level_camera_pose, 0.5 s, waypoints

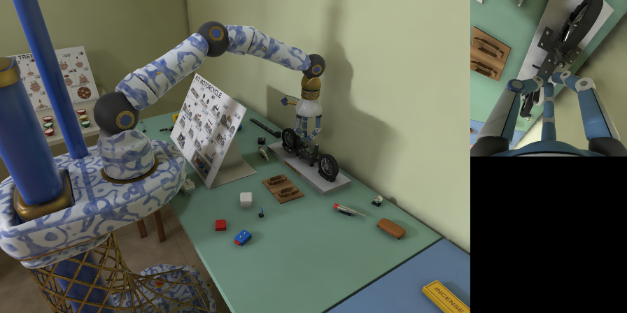R 237 554 979, 0 100 0, 89 0 46, 7, tips 0 -9 147, 13 7 146, -9 6 147. Base. Camera 674, -2 54 84, 100 3 0
R559638495500600500589500546007t500500500i500500500m500500500 B500500500

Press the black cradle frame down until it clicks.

R560650493500600500588500547000t500507498i494497498m508495497
